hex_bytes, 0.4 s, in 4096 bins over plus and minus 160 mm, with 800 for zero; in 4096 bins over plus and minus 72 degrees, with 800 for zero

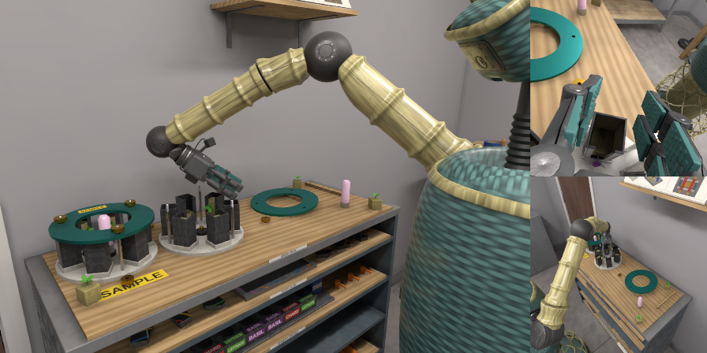R -93 325 1007, 80 59 9, 13 -2 -99, 47. Base. Camera 1362, 0 28 96, 100 0 0

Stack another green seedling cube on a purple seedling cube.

B17686B466A777B92093F800800800
